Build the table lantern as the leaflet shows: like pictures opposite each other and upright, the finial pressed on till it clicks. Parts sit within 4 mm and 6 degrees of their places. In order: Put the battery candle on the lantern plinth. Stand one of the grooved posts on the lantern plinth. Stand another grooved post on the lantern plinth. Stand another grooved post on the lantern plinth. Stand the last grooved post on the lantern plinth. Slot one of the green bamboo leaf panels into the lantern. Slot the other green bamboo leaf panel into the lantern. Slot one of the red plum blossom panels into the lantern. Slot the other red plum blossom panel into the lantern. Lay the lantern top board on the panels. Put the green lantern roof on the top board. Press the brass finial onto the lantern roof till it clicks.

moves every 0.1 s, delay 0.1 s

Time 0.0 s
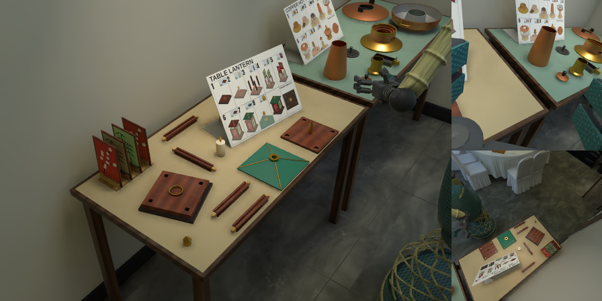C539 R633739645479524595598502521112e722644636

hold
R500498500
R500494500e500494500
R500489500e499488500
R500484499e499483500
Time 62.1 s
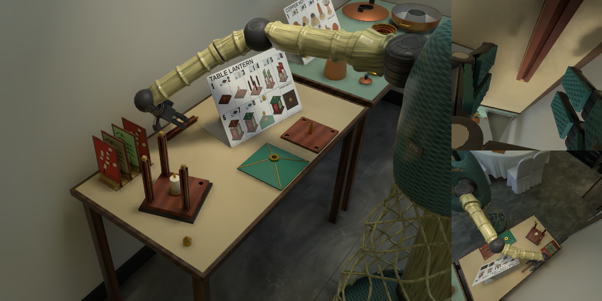C539 R449794659542574552422500563070e529690638

R505516508
R504510504
hold
hold
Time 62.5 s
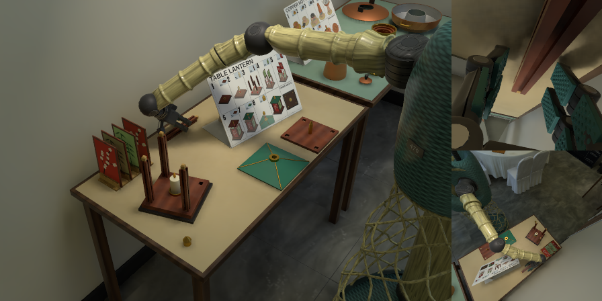C539 R450799662542574552422500562048e529692637

R501499499500500500460
R501499499500500500460
R501499499500500501460
R501499499500500501473
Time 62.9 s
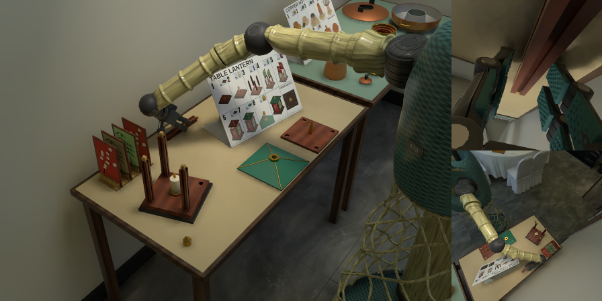C539 R450799662542574552422500562022e529691638

hold
hold
hold
R501500498500500500500
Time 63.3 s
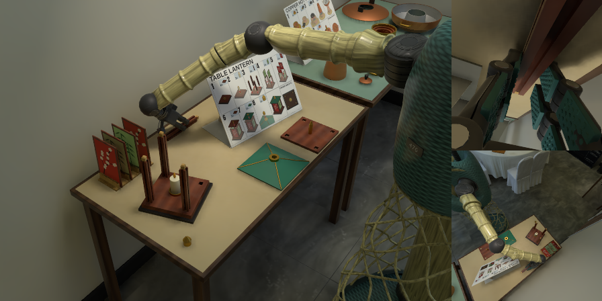C539 R450799662541575552422500562022e530691638

hold
hold
R502487497
R503474493502501502500
R508465481506502507500
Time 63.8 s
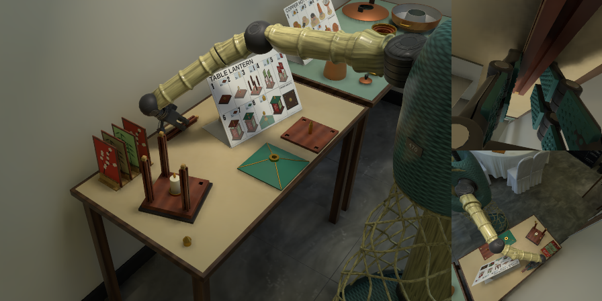C539 R450796661541575553422499562022e531687641

R513463467510503513500e517484522
R516465458513505521500e522487525
R517470455515507528500
R516474452513508533500
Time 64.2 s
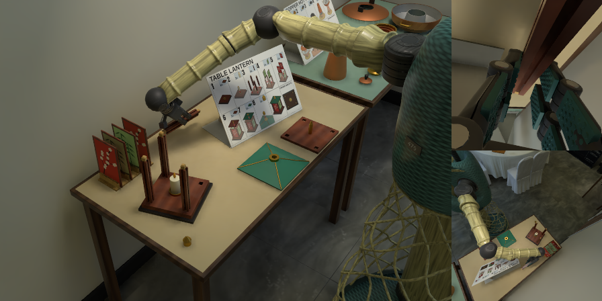C539 R455781648524574562429469564022e541679653

R516477451509507536500
R517480450504507537500
R517482450499506537500
R516483450494506537500
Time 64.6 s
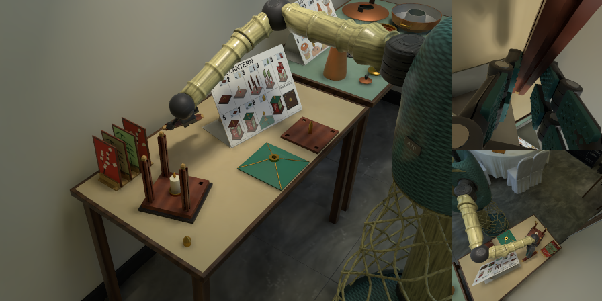C539 R462771627491572569464433565022e549677659

R516485451489506536500
R516488452484505534500
R515490452481504532500
R514492454476504530500
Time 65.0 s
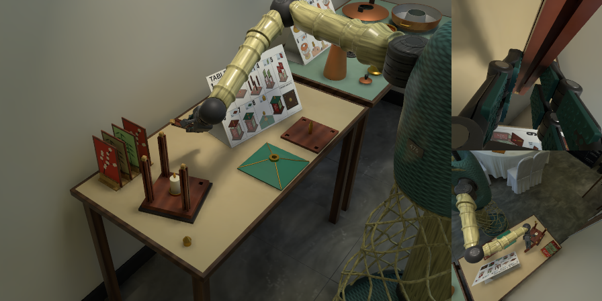C539 R470763604458570558506438578022e555677664

R514495454472504527500
R515498454470503522500
R517500451471502518500
R517504451478502512500e494507495
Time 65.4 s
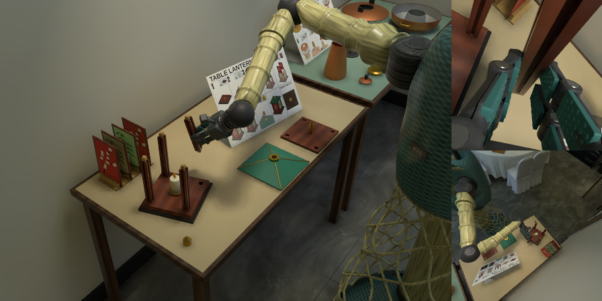C539 R477760584435568533528481594022e559677667

R516511455487501506500
R510519469494500502500
R504520486
R502513497
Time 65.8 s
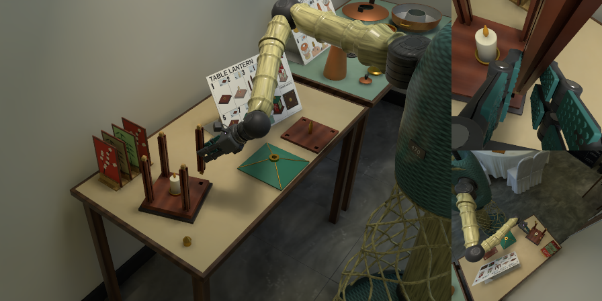C539 R482765568429567523530500595022e552681662

R501506502
hold
hold
hold
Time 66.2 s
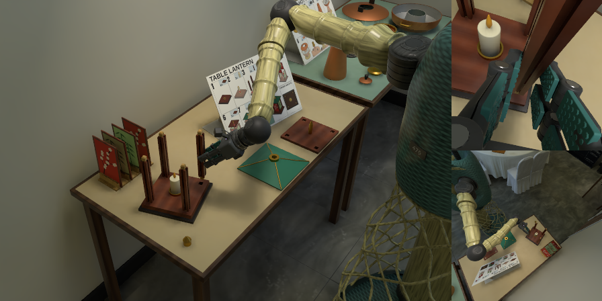C539 R482768568429567522530500595022e552681662

hold
hold
R499501502
hold
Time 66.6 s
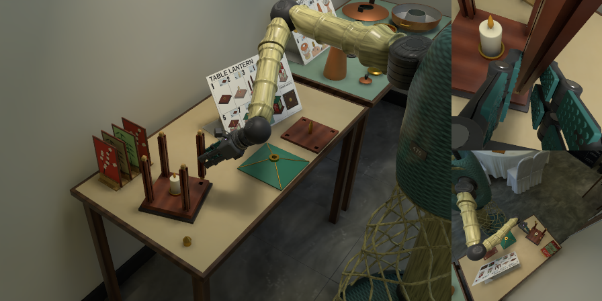C539 R482768568429567522530500595022e552681662

hold
hold
R498504500
R496510501
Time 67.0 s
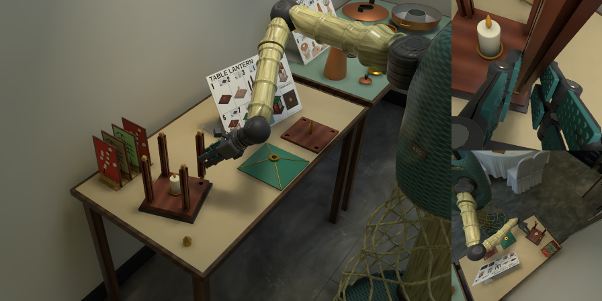C539 R482768568429567522530500595022e552681661

R496512501
R498511500
R500510500
R501510500
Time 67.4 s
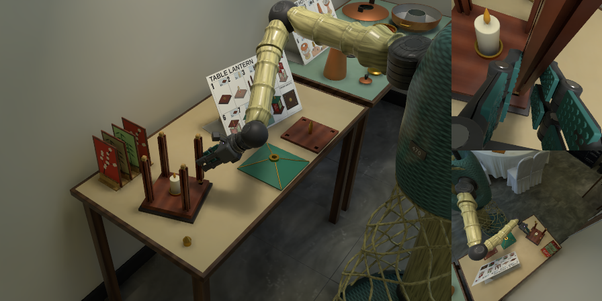C539 R480774569429567522530500595022e550683660

R501510499
R500510499
hold
R501501499
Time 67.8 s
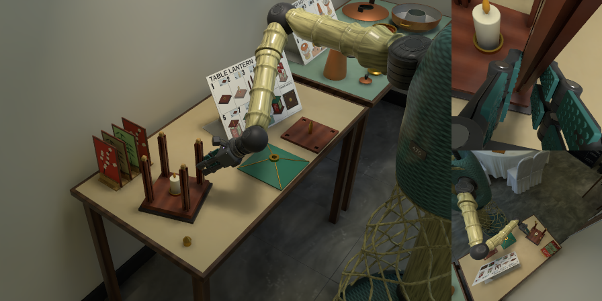C539 R480778569429567522530500595022e549684659

hold
hold
R501501500500500499518
hold
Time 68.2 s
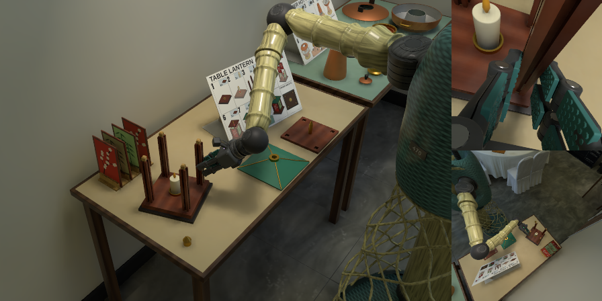C539 R480778569429567523530500595022e549684659

R500500500
hold
hold
hold
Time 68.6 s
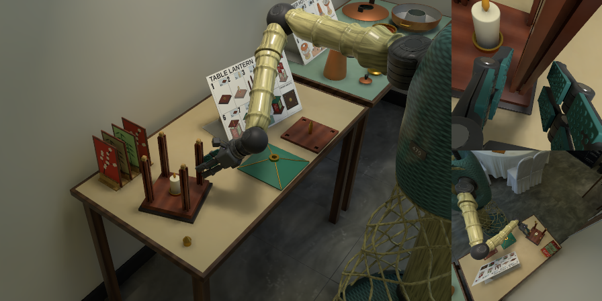C539 R480778569429567523530500595040e549684659

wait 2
R500500500
hold
R500500500
R500500500
hold
R502498499
R509491497
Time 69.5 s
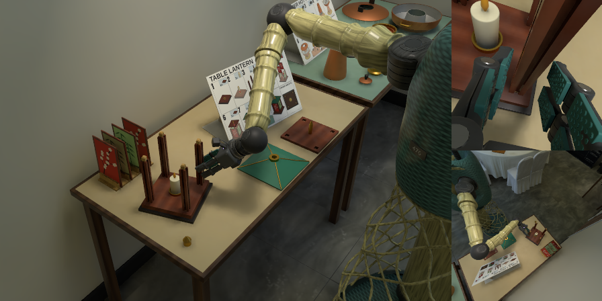C539 R480778569429567523530500595040e549684659

R518482494500500500486
R527472490
R532464486
R525458482500502499500
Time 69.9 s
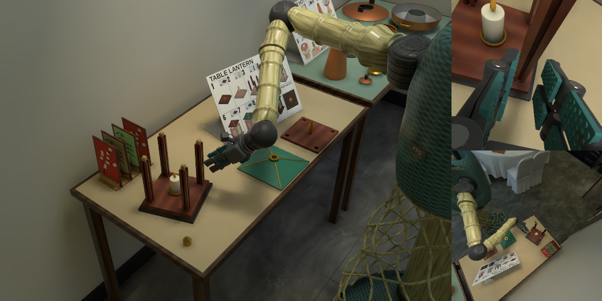C539 R491767565429567522530500595026e552681661

R512455478500503498500e491494494
R490456477499505497500e483493487
R470460480499506497500e478493481
R455466486499506497500
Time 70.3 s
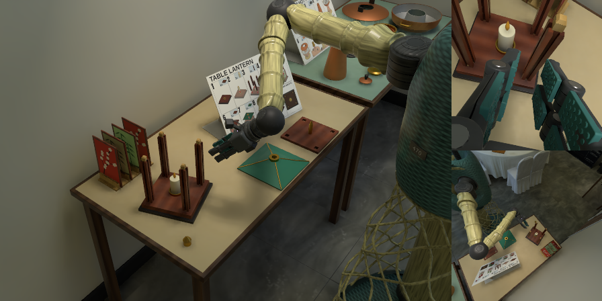C539 R488748556433570525536500593026e546678657

R448474492499506496500
R444479498499506496500
R443483502499506497500
R443487507498506498500
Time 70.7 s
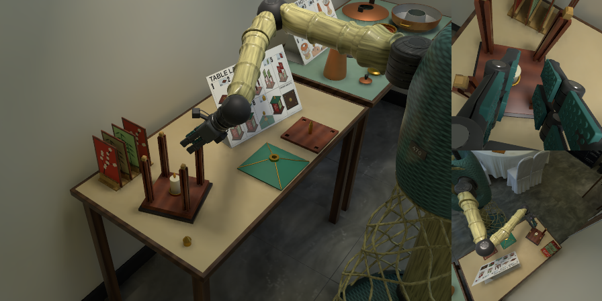C539 R464739555441574530544499590026e538674649

R442490510498505498500
R442493514498505497500
R443495516498505497500e487500486
R444498519498506498500e487501486
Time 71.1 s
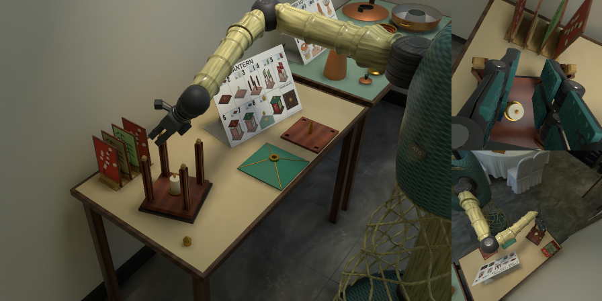C539 R439736561447578533552499586026e532672643

R445501522498506498500e487501485
R446502525498505498500e488501484
R448505527499504499500e489503485
R452509529499503500500e490506486
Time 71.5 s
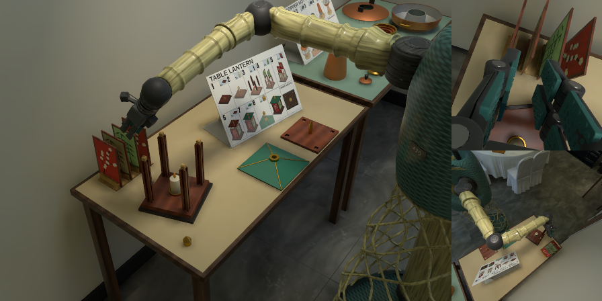C539 R415737571454582534559499581026e526673636

R457514530
R470517524500500501500
R484516516
R494509508
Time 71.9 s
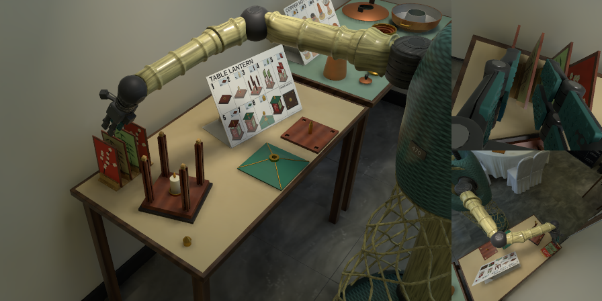C539 R401744581455582534560500580026e523676631

hold
hold
hold
hold
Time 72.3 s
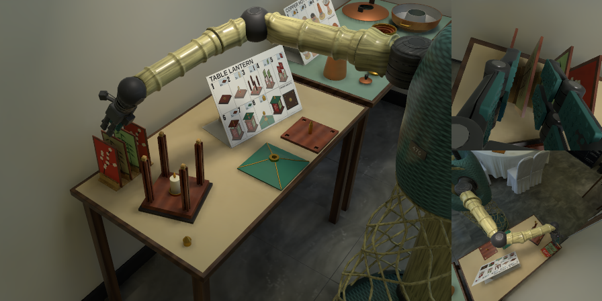C539 R401745582454582534560500580026e523676632

hold
R500506503498501496492
R500512507496501491500
R499515509494500489500
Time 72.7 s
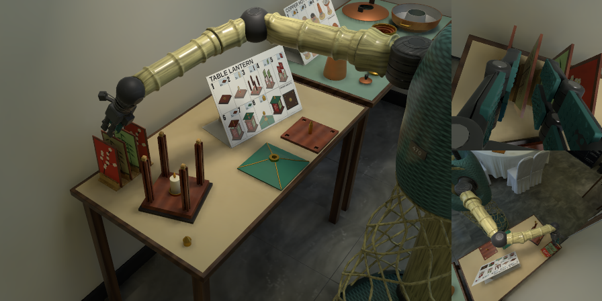C539 R400749584461587532560498580018e522677630

R499515509493500489500
R500518507495500493500
R501521503498500497500
R501521500
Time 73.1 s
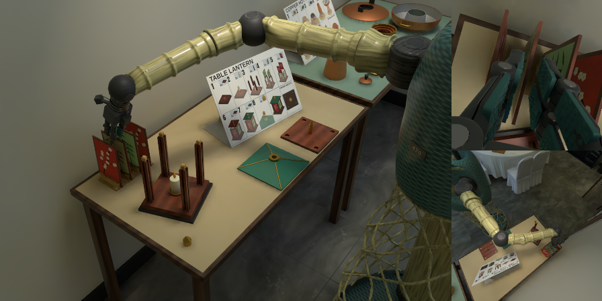C539 R400756587470592526560497580018e521679628

R501517499
R501510499
hold
hold
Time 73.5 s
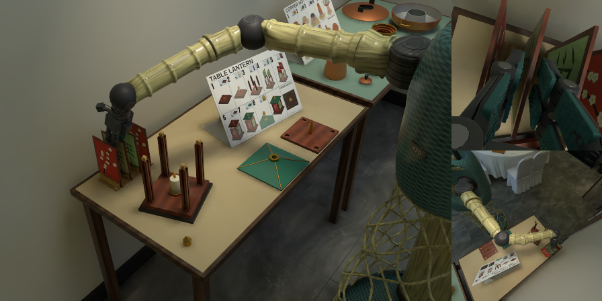C539 R400761587470592526560497580018e521681627

R501499499500500500482
hold
hold
hold
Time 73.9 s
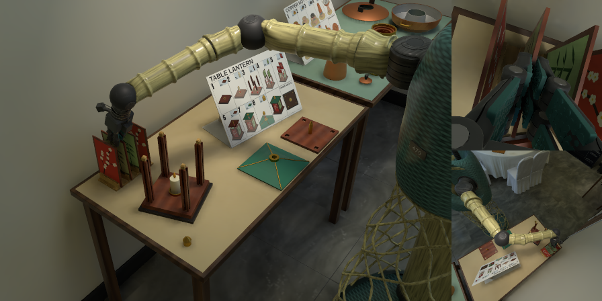C539 R400761587470592526560497580004e521681627

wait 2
R500486499
R500472499
R502457499
R504447498500499500500e504484508
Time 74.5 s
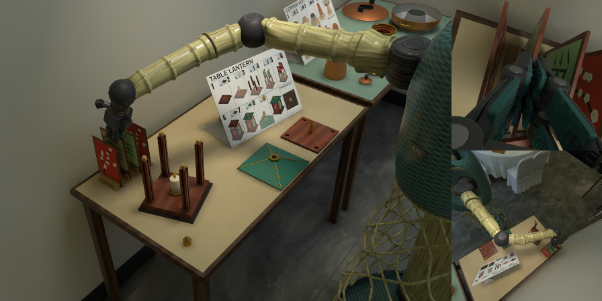C539 R400754587470592526560497580004e522677629

R507441497500497500500e506483511
R510440497500496500500e509483513
R514440496500495500500
R518441495500494500500
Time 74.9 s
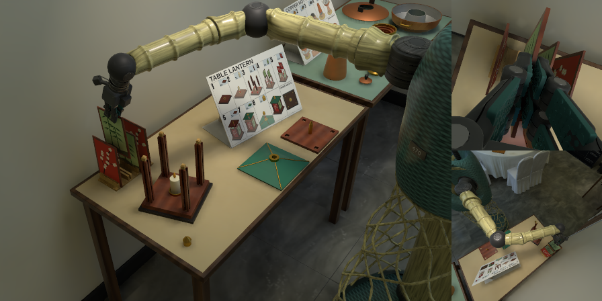C539 R403729586468591524556498583004e526669635

R521442495500494500500
R524443495500494500500
R528445493500494500500
R533448493500494499500e516491517
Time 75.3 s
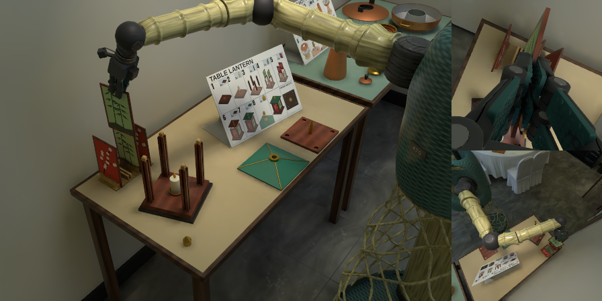C539 R413704584465591521548498588004e532662642

R538452492499494499500
R543458492499494499500
R550468490500493499500
R555479489500493500500
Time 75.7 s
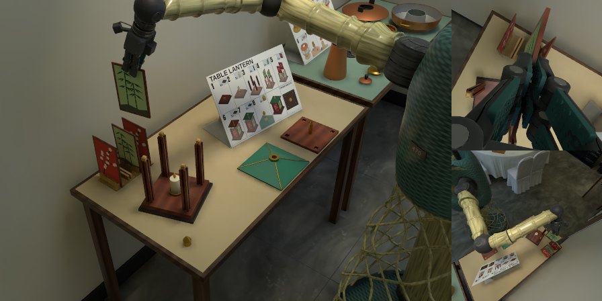C539 R433683580462591516538499592004e540659651

R556497489499494500500
R554515490499495499500
R546532492500497498500
R536541493500498498500
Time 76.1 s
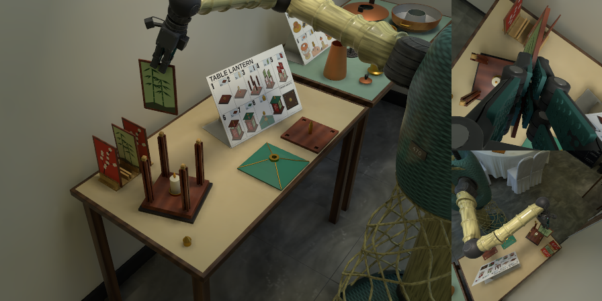C539 R453686576460591513531500595004e550663660

R521539495
R509529497
R503516499
hold
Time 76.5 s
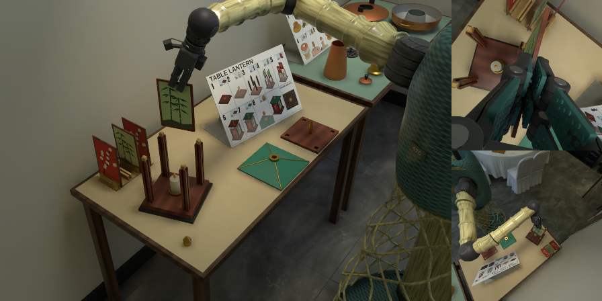C539 R461700575462591513530499595004e554666663

hold
hold
R502506499
R502512500500500501500
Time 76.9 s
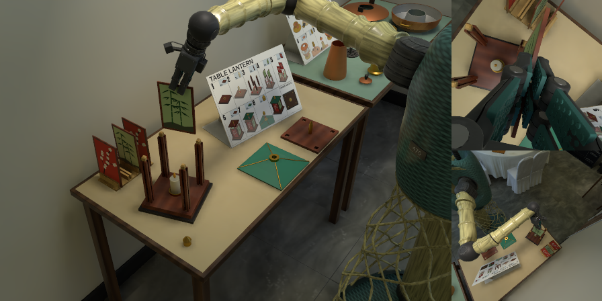C539 R461701575462591513530500595004e554666663

R501514500
R501513499
R501513499
R501512499
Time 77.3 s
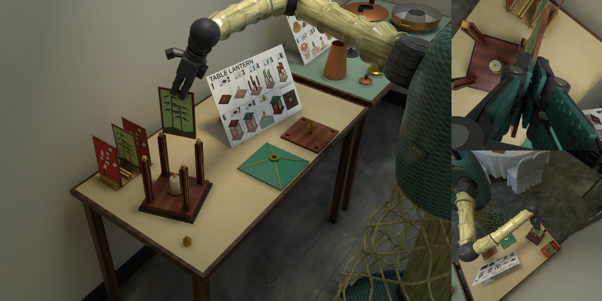C539 R461707575461591513530500595004e555667664

R501512499499500500500
R501511500
R501506500
hold
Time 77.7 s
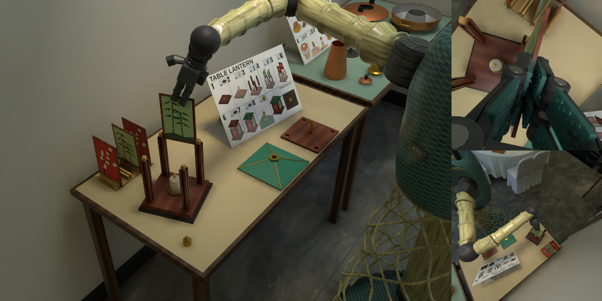C539 R462713575461591512530500595004e556668664

hold
R500511499
R500525499
R500539500e500509501
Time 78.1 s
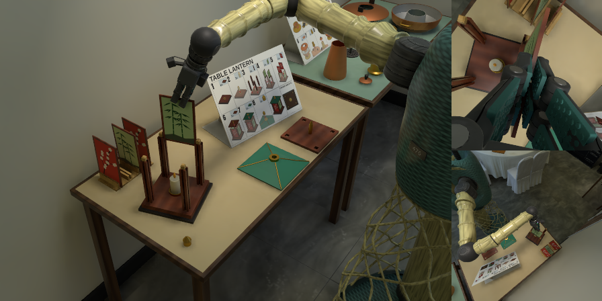C539 R462716575461591512530500595004e555669664

R501547500e499511500
R501552500e499510499
R501551499
R501549499
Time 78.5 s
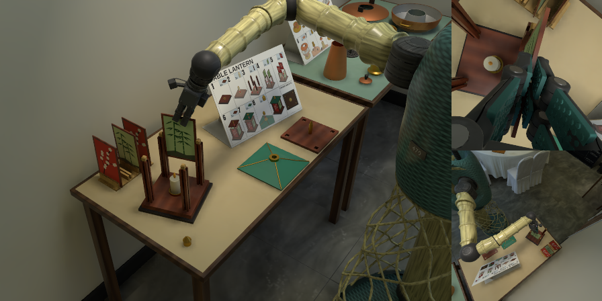C539 R461737575461591512531500595004e555673664

R501544500
R501533500
R501521499
R501509499
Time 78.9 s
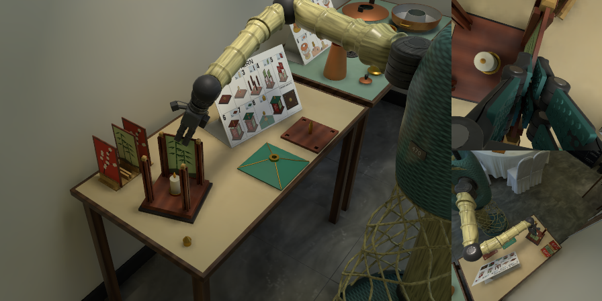C539 R461754575461591512530500595004e553675663

hold
hold
hold
R501501500501500500522
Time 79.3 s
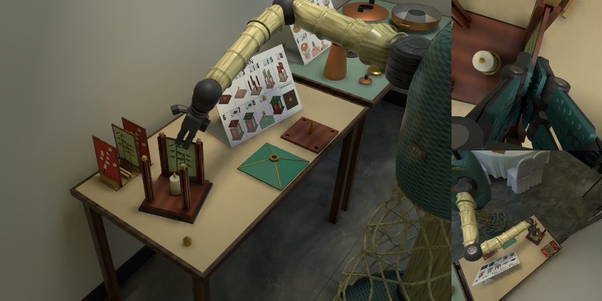C539 R462756575461591512530501595004e553675663

hold
R500500499
hold
hold
